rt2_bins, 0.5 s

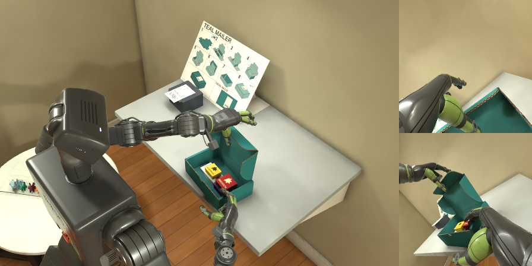R 405 -70 877, 8 98 -16, 98 -5 18, 74, tips 15 2 124, 24 91 125, 6 91 125, -9 40 66, -22 39 59. L 582 -6 1044, 52 -8 -85, -84 16 -52, 96, tips 15 9 124, 24 -102 125, 6 -103 125, -10 -40 65, -22 -39 59. Base. Camera -168 -710 2047, 45 55 -70, 77 -64 -1

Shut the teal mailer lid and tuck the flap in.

0 128 128 128 128 128 128 63 128 128 128 128 128 128 128 129 129 128 128 128 128 128 128 122 129 122 140 198 130 1 128 128 128 128 128 128 128 128 128 128 128 128 128 128 128 128 128 128
